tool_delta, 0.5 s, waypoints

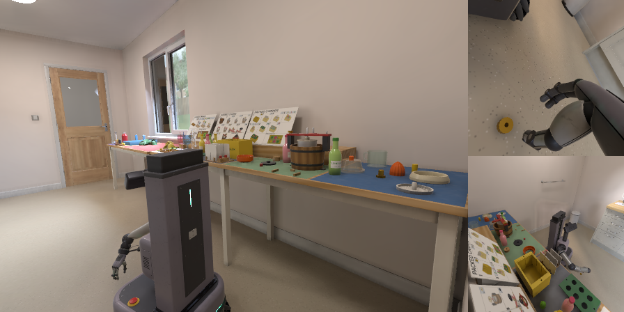R -715 882 1223, 0 100 -1, -29 -1 -96, 47, tips 13 9 104, 20 69 105, 6 69 105, -8 34 55. Base. Camera 998, -1 15 99, 100 3 0

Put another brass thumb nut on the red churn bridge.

R502499589500500500501t500500500i500500500m500500500r500500499 B500500500
